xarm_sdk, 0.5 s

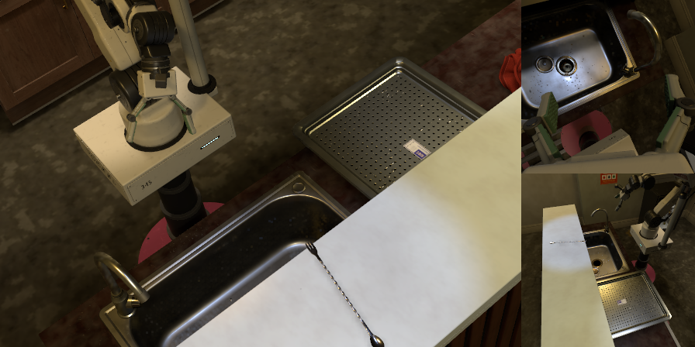R 374 -110 716, 40 -41 -82, -27 -91 32, 126. Camera 1514 -486 1941, -56 30 -77, 61 78 -14
arm.set_servo_cartesian([373.8, -110.1, 716.5, 158.5, -28.5, -5.8])
arm.set_gripper_position(850)

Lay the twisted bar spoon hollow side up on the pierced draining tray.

arm.set_servo_cartesian([379.2, -89.6, 716.5, 158.5, -28.5, -2.7])
